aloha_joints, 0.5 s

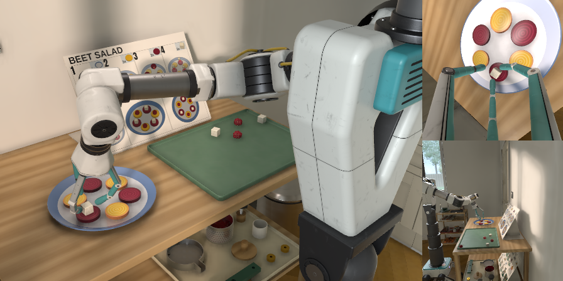R joints 62 3 -78 80 -142 87 72, 565 156 47, 41 0 -91, -91 0 -41, 39, tips 0 -26 199, 23 13 200, -22 13 200. Torso joints 473. Base. Camera -251 497 686, 65 -58 -49, -65 -76 2
[1.090, 0.061, -1.359, 1.396, -2.484, 1.515, 1.254, 0.22, 0.000, -0.026, 0.199, 0.023, 0.013, 0.200, -0.022, 0.013, 0.200, 0.473, 0.000, 0.000, 0.000]

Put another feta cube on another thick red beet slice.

[1.134, 0.350, -1.316, 1.632, -2.375, 1.496, 1.123, 0.23, 0.000, -0.026, 0.199, 0.023, 0.013, 0.200, -0.023, 0.014, 0.200, 0.473, 0.000, 0.000, 0.000]
